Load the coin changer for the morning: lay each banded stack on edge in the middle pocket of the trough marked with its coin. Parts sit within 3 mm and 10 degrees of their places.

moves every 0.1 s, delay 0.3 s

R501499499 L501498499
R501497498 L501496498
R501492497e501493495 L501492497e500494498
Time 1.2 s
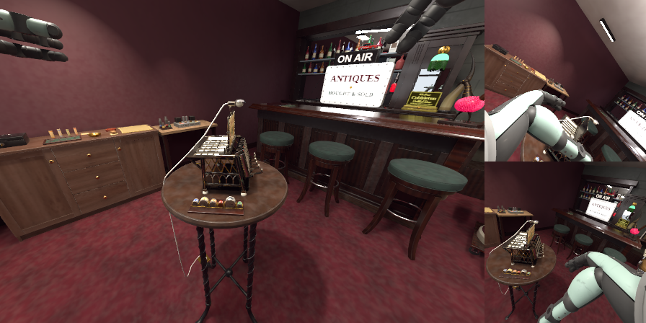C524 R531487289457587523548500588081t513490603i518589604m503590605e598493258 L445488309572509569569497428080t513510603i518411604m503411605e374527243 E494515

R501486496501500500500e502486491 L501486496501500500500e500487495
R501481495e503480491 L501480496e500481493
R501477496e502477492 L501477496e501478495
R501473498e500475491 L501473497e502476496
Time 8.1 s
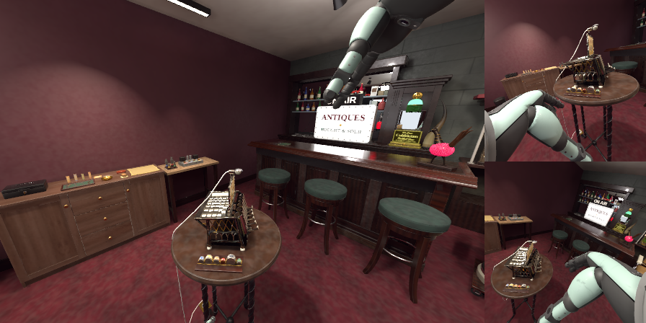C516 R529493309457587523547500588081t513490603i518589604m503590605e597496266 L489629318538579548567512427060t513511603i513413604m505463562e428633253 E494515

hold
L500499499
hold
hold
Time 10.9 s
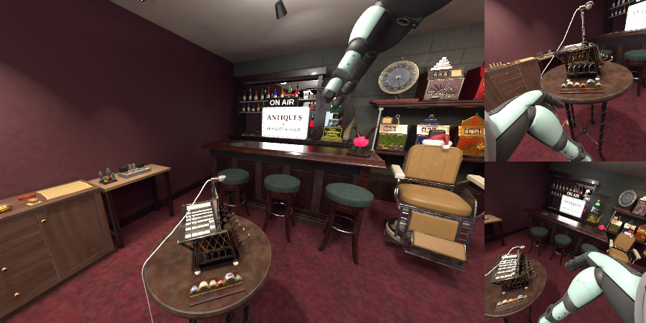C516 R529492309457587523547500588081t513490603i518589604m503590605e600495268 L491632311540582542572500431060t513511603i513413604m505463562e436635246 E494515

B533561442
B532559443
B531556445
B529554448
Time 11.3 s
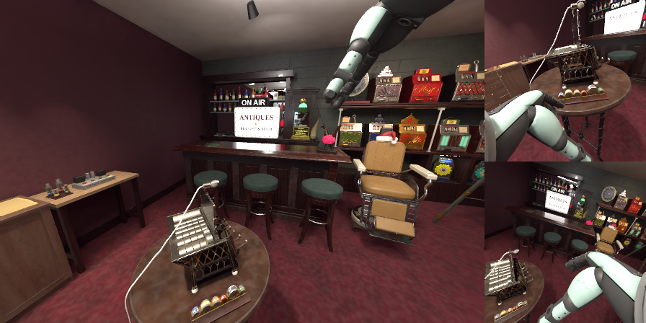C516 R529492309457587523547500588081t513490603i518589604m503590605e600496268 L491632311540582542572500431060t513511603i513413604m505463562e437635246 E494515

B527550452
B524546456
B521541461
B519537466
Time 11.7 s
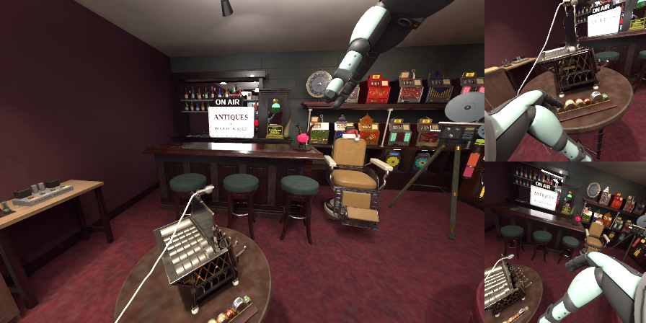C516 R529492309457587523547500588081t513490603i518589604m503590605e600496267 L491632311540582541572500431060t513511603i513413604m505463562e437635246 E494515

B516531471
B512525476
B509518482
B506512489
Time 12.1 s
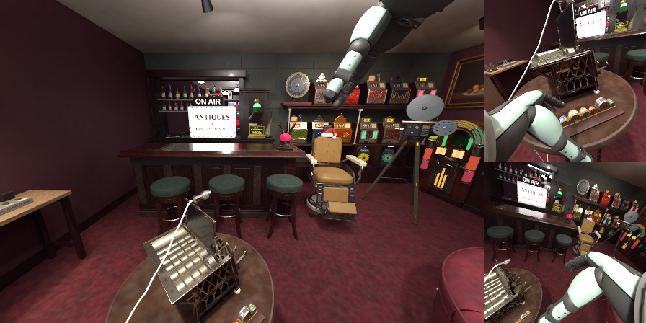C516 R529492309457588523547500588081t513490603i518589604m503590605e599496266 L491632311540582541572500431060t513511603i513413604m505463562e436635246 E494515

B503505495
hold
hold
hold
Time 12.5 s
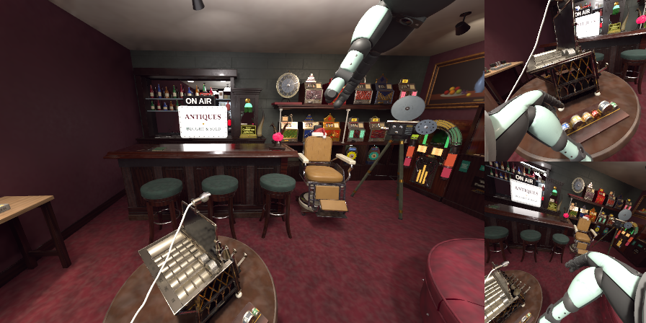C516 R529492309457588523547500588081t513490603i518589604m503590605e599496265 L491632311540582541572500431060t513511603i513413604m505463562e435635247 E494515

hold
hold
E500501
E507514
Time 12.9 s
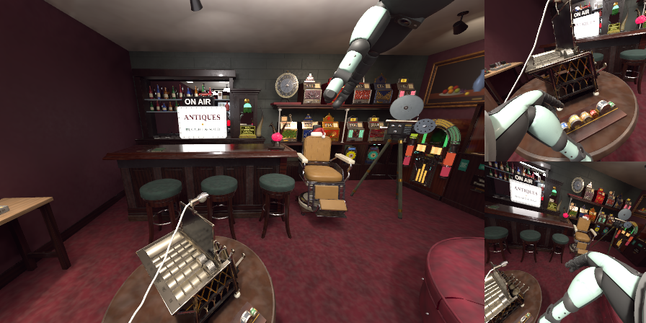C516 R529492309457587523547500588081t513490603i518589604m503590605e596496266 L490632311540582541572500431060t513511603i513413604m505463562e432635248 E494515

E519541
E535574
E546600
E551610
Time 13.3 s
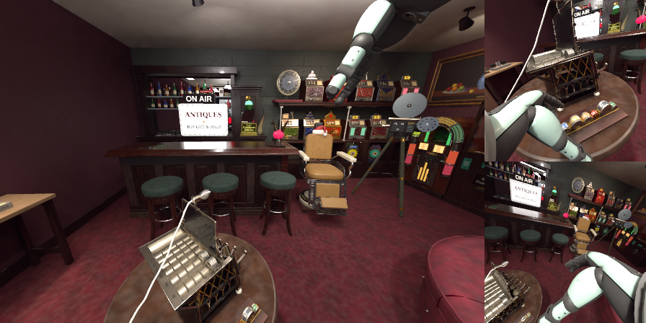C518 R530492309458587523549500587081t513490603i518589604m503590605e598495265 L492632311541582541571500430060t513511603i513413604m505463562e434634249 E495517

E547600
E534573
hold
hold
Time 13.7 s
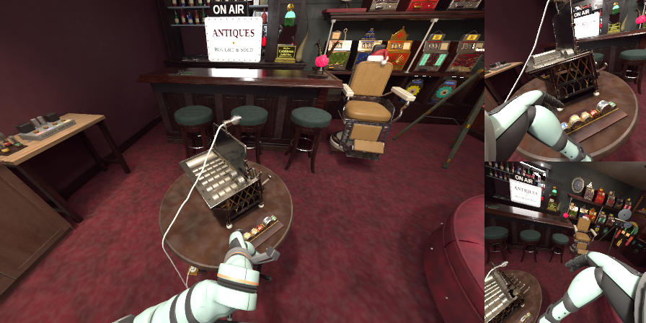C541 R545483304463587531565500576081t513490603i518589604m503590605e603486248 L508623314548582532556500417060t513511603i513413604m505463562e438626264 E506541

hold
hold
hold
hold
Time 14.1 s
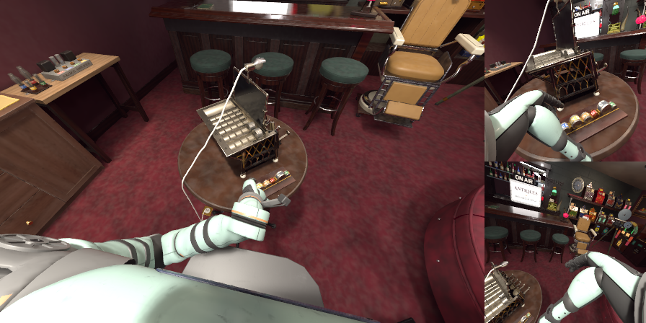C552 R552480303466587534571500570081t513490603i518589604m503590605e604483241 L515620316550582528549500413060t513511603i513413604m505463562e442622272 E511552

hold
L496500501t500497501i500503501
L493502502t500488503i500512503m500500498
L491503503t500496501i500503501m501500500
L491503503t500496501i500505501m501500500
L492502503t500484502i500516501m500500499
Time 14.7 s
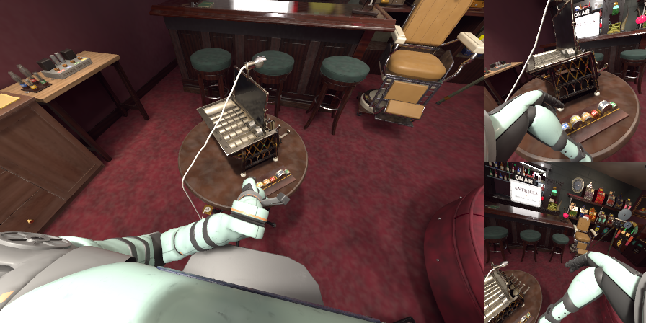C553 R552480303466587534571500570081t513490603i518589604m503590605e604483241 L515620316550582528548500413057t513509604i513414605m505463562e441622272 E511552

L492502503t500497499i500500499m499500501
L492503503t500500499i500497498
L492503503t500505498i500494498m500500501
L492502503t500500499i500501499
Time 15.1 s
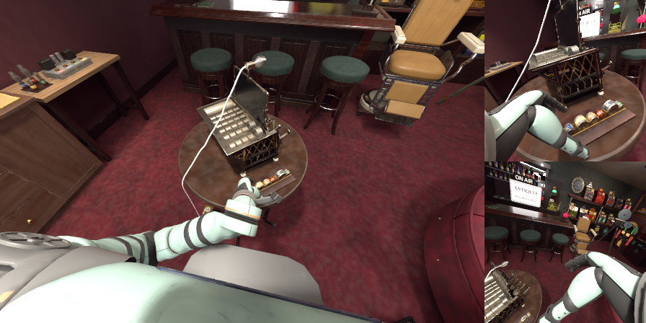C553 R552480303466587534571500570081t513490603i518589604m503590605e604483241 L511622318550582528548500413039t513497606i513428607m506463561e437622273 E511552

L492502503t500497500i500504500
L491503503t500496500i500505500
L492503503t500496500i500505500
L492503503500499500500t500497500i500505500
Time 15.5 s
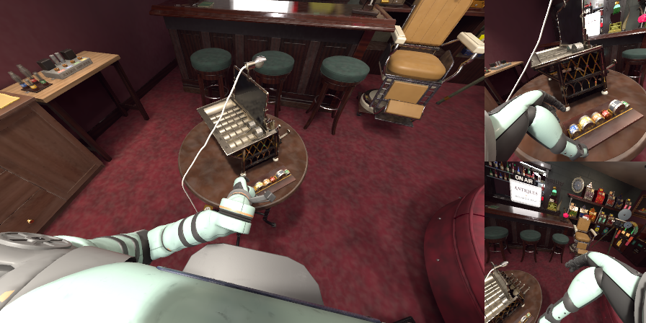C553 R552480303466587534571500570081t513490603i518589604m503590605e604483241 L508624319550582528548500413042t513499605i513424605m505463562e432621274 E511552

L492502503t500494500i500505500
L492502503t500497500i500505500
L492503503t500495500i500505500
L492503503t500496500i500505500
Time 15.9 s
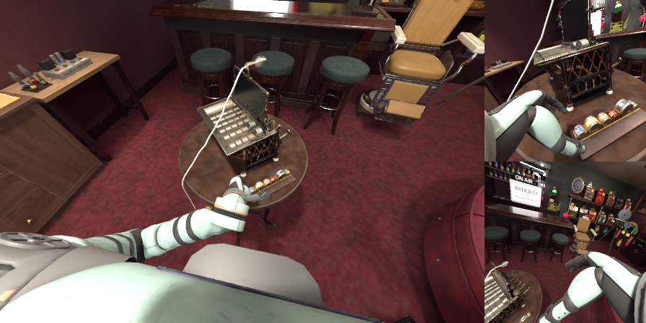C553 R552480303466587534571500570081t513490603i518589604m503590605e604483241 L505625321550582528549500413035t513495605i513430605m505463562e428620274 E511552

L492503503i500505500
L495504503t500496500
L498504502t500496500
L500502501t500496500
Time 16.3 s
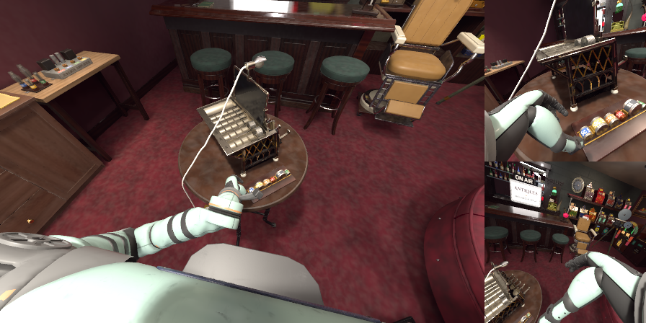C553 R552480303466587534571500570081t513490603i518589604m503590605e604483241 L502627322550582528549500413028t513490605i513435605m505463562e424619274 E511552

Lt500496499i500505499
L500499499t501486498i502514497m500500498
Lt500497500i500502500m499500500
Lt499502501i499495501m500500501
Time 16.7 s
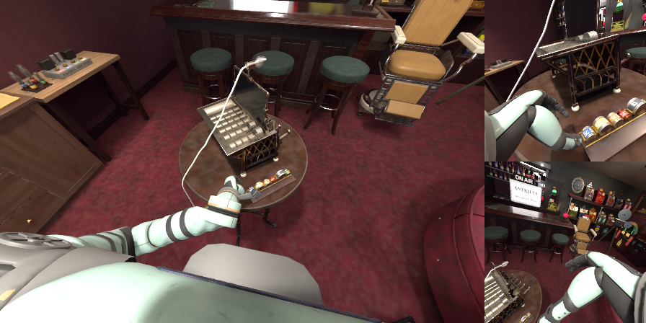C553 R552480303466587534571500570081t513490603i518589604m503590605e604483241 L501629324550582528549500413021t513485605i513438605m505463562e422619275 E511552

Lm500500501
L501500500
L506507502t500501500
L510515503
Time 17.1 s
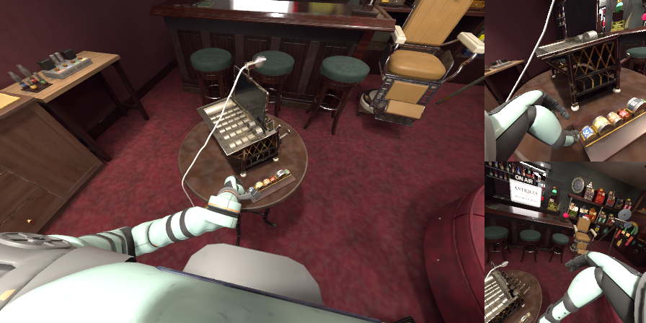C553 R552480303466587534571500570081t513490603i518589604m503590605e604483241 L501629323550582528549500413016t513481605i513441605m505463562e422619275 E511552

L512518504t500499500
L513518505t500497500i500503500e511504498
L510514504t500495499i500504499e510504496
L505509502t500498500i500502500e505501500
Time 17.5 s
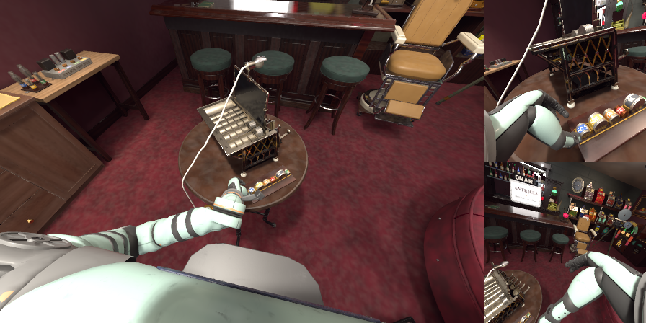C553 R552480303466587534571500570081t513490603i518589604m503590605e604483241 L504634325550582528549500413019t513483605i513439605m505463562e423619276 E511552

L502503501i500501500e502499502
L500500500500500500500e501499501
hold
Lt500497500i500502500
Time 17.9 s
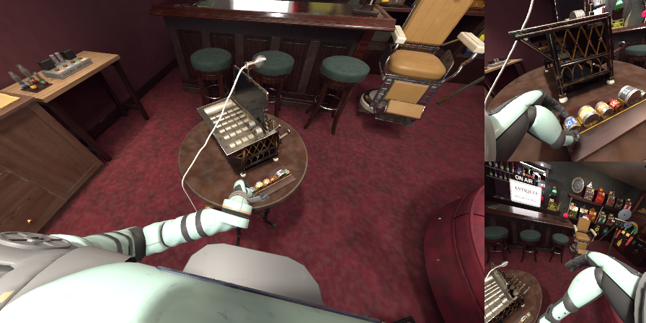C553 R552480302466587534571500570081t513490603i518589604m503590605e604483241 L508640326550582528549500413014t513479605i513441605m505464562e427620275 E511552

Lt500494500i500504500
Li500505500
Lt500495500i500505500
Lt500497499i500502499
Lt501494498i501505498m500500499
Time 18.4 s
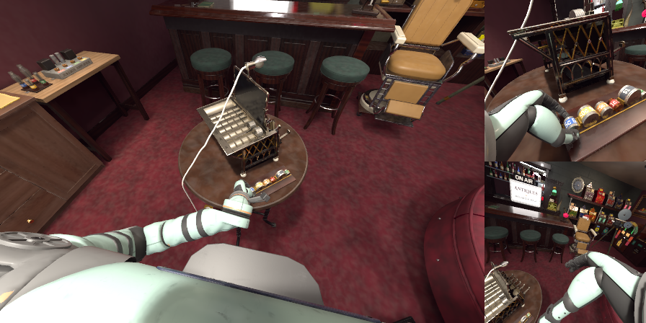C553 R552480303466587534571500570081t513490603i518589604m503590605e604483241 L508640326550582528549500413010t513477605i513444605m505464562e427620276 E511552

Lt501490496i502509497m500500497
Lt501489497i502510498
Lm500500497
Li501510497m500500497
hold
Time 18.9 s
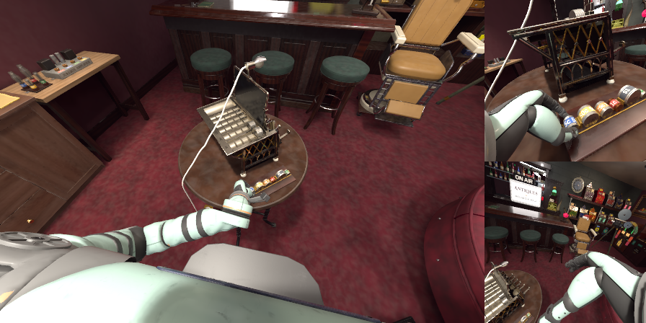C553 R552480303466587534571500570081t513490603i518589604m503590605e604483241 L508640326550582528549500413006t513474604i513446605m505463561e427620276 E511552

Lt501491497m500500497
hold
L499497499
L499489499m500500498
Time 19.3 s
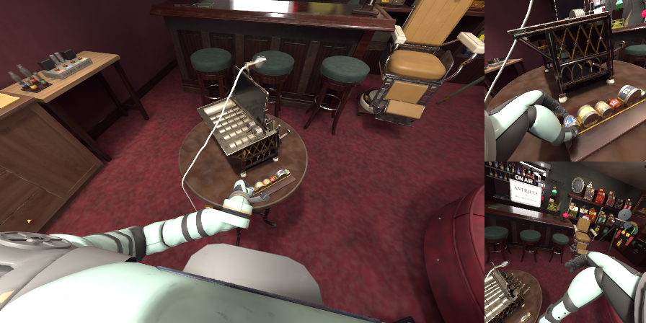C553 R552480303466587534571500570081t513490603i518589604m503590605e604483241 L508640326550582528549500413006t513473604i514446605m505463558e427620276 E511552

L500479500
L500469502501504500500e504499506
L500463503501509501500m500499498e499494515
L499463505501514502500e493490521
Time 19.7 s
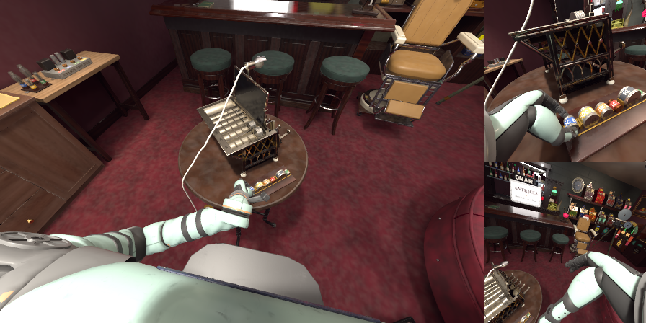C553 R552480303466587534571500570081t513490603i518589604m503590605e604483241 L508638326550582528549500413006t513474604i513446605m505463555e427620275 E511552

L499467507501517502500e488486525
L499469507501518502500e486483527
L500469507502518502500e486481528
L500470507502518501500e485478528
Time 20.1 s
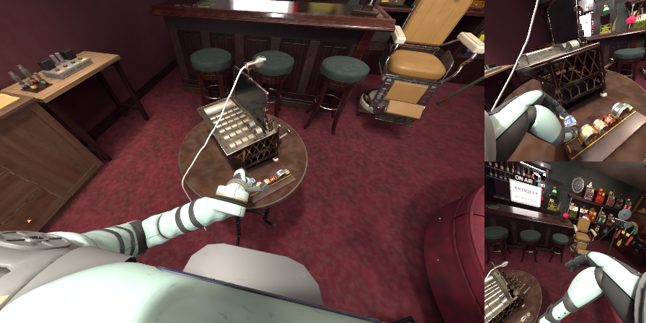C552 R552480302466587535571500570081t513490603i518589604m503590605e604483241 L508624328552582522538501407006t513474604i513446605m505462553e427618281 E511552

L499470507501518501500
L497471508501518502500
L495473509501519502500
L492474511501519502500
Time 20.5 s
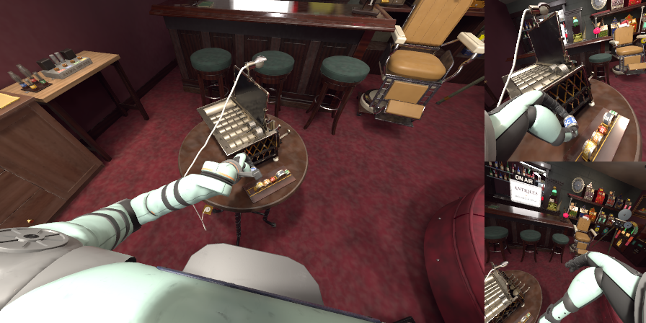C553 R552480303466587534571500570081t513490603i518589604m503590605e604483241 L508613330554584511515504401006t513474604i513446605m505462553e421609293 E511552

L490475512501518502500
L487477513501518501500
L484479514501518501500
L481481516502518502500
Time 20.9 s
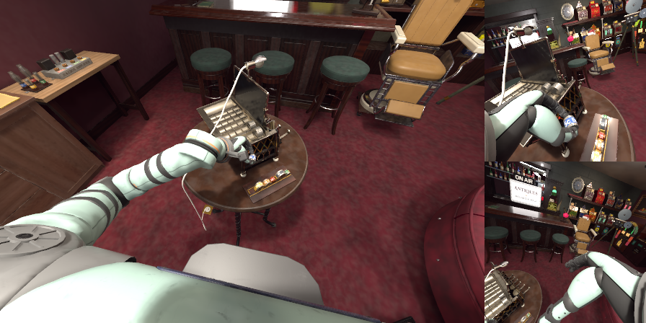C553 R552480302466587534571500570081t513490603i518589604m503590605e604483241 L506600335552586496482506402006t513474604i513446605m505462553e413597303 E511552

L478483518502518502500
L475485520501518502500
L473487521501518502500
L472487522502518502500
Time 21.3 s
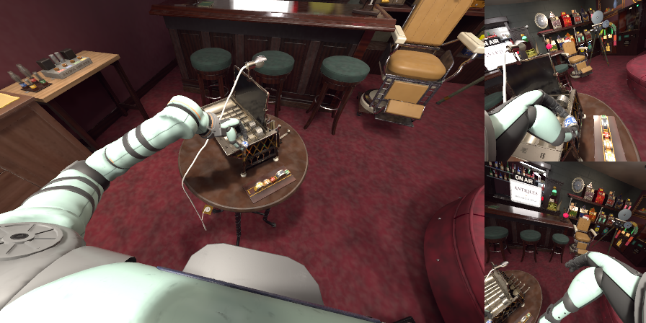C553 R552480302466587534571500570081t513490603i518589604m503590605e604483241 L500591341546587484456507410006t513474604i513446605m505462553e404585306 E511552

L472487524502518502500e500489506
L473489529501518502500e509491511
L476492536501517502500e516488517
L483497543502514502500
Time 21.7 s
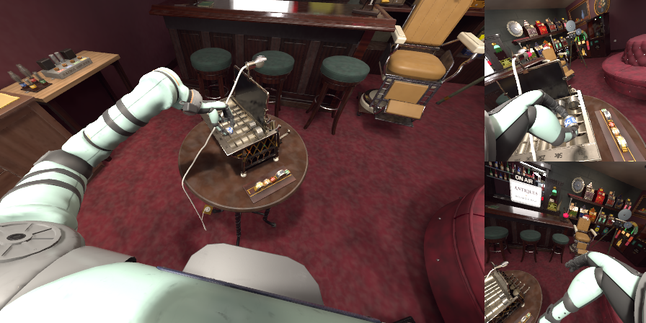C553 R552480302466587534571500570081t513490603i518589604m503590605e604483241 L488585350538589474433507426006t513474604i513446605m505462553e399577307 E511552

L493504545501511502500
L509512538501507501500
L522518528501503501500
L527521516t503490497
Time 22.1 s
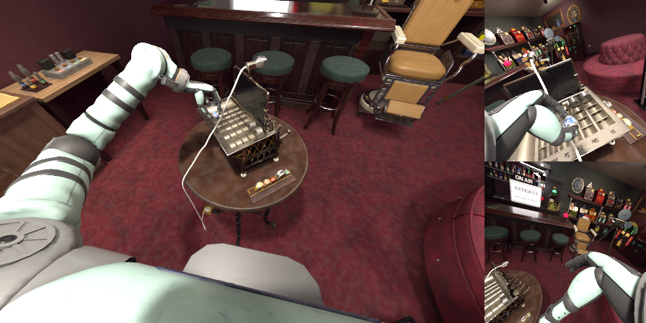C553 R552480302466587535571500570081t513490603i518589604m503590605e604483241 L477583367529590467417506445006t513474604i513446605m505462553e406572314 E511552

L526520507
L517516501
L508511497
Lt500490497
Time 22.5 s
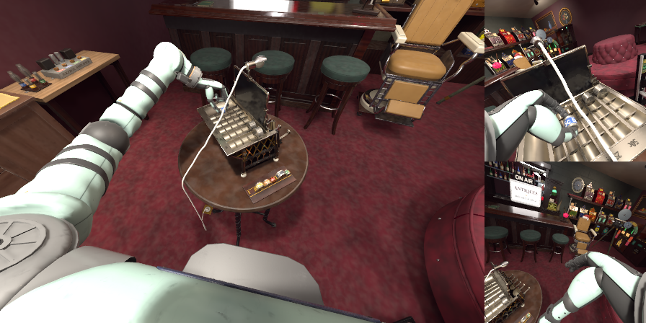C553 R552480302466587534571500570081t513490603i518589604m503590605e604483240 L483590380526590464413506451006t513474604i513446605m505462553e421570321 E511552

hold
hold
L500499499
hold
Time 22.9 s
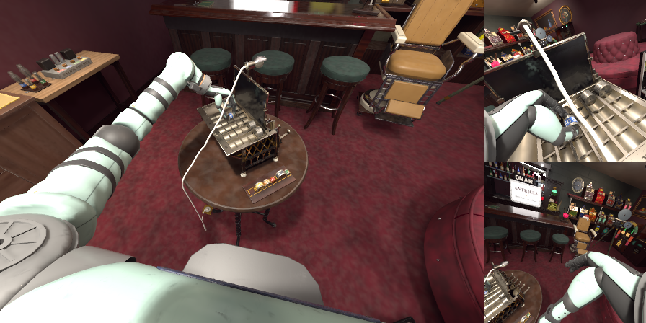C553 R552480302466587535571500570081t513490603i518589604m503590605e604483240 L488595380526590465413506451006t515474604i513446605m505462553e425573322 E511552

hold
hold
hold
hold
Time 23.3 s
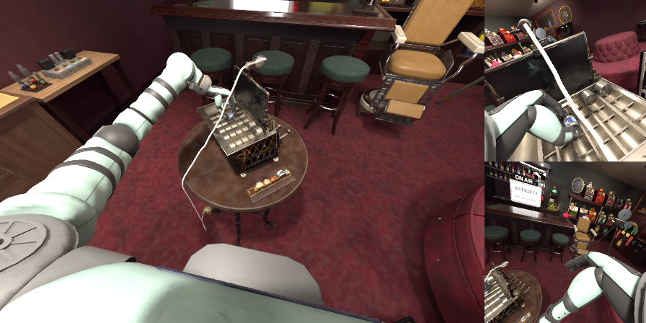C553 R552480302466587534571500570081t513490603i518589604m503590605e604483240 L488596380526590465413505450006t514474604i513446605m505462553e425573322 E511552

hold
L501498498
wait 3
L500502499501501499500
L501506499
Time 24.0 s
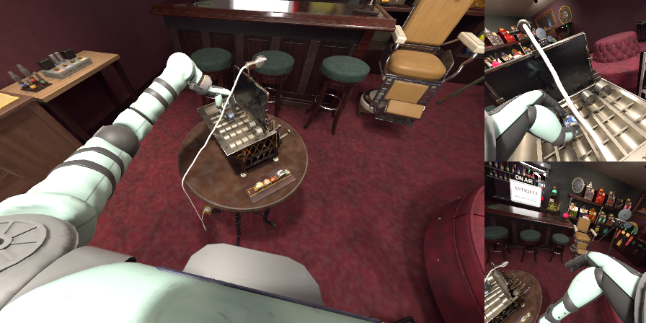C553 R552480302466587534571500570081t513490603i518589604m503590605e604483240 L488596380526590465413505450006t514474604i513446605m505462553e425573322 E511552

L501505499501501499500
L500503499
L500503498
L501504498
L501504499
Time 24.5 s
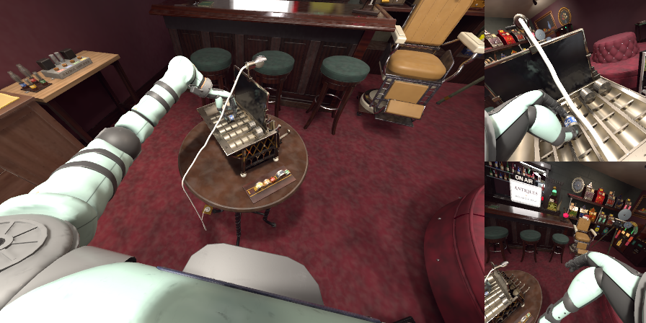C553 R552480302466587534571500570081t513490603i518589604m503590605e604483240 L489598380526590466413507452006t514474604i513446605m505462553e425574321 E511552

L500503499
L500501499
Lt499491497
hold
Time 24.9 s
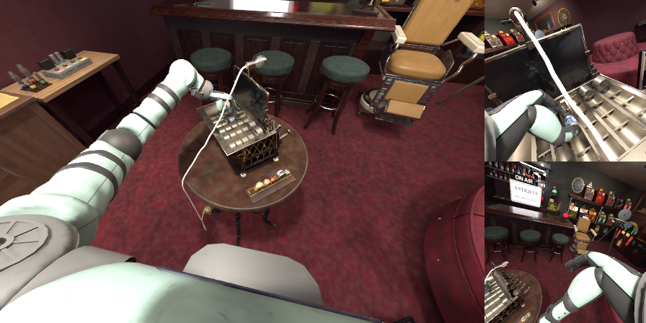C553 R552480302466587534571500570081t513490603i518589604m503590605e604483240 L489600380526590466413507452006t514474604i513446605m505462553e425576321 E511552

hold
L500501499t500495499i501505499
Lt500499500i500499500
Lt500501500
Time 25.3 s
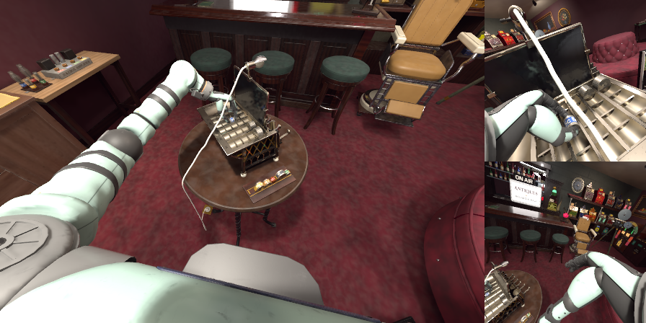C553 R552480302466587534571500570081t513490603i518589604m503590605e604483241 L489600380526590466413507452007t514474604i513447605m505462553e426576321 E511552

Lt500502500i500499500
Li500499500
hold
L499495498t499505501i500497500
L498488499t499506501i500498500
